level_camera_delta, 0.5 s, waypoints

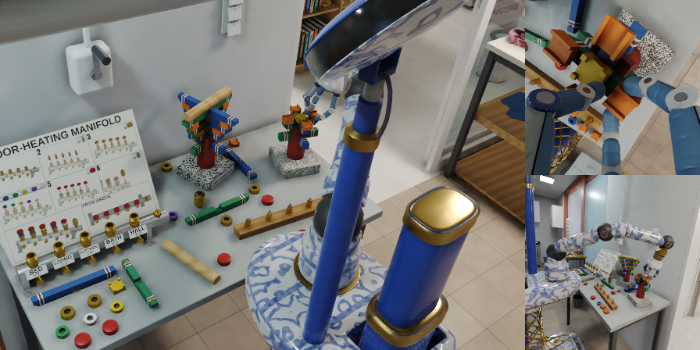R 243 1024 1530, -37 91 -19, 83 41 38, 25, tips 0 -17 146, 20 9 147, -21 10 146. Base. Camera 1964, 6 64 76, 100 -9 0

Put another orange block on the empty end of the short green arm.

R498500499500500500504t500492501i501503499m499502499 B500500500
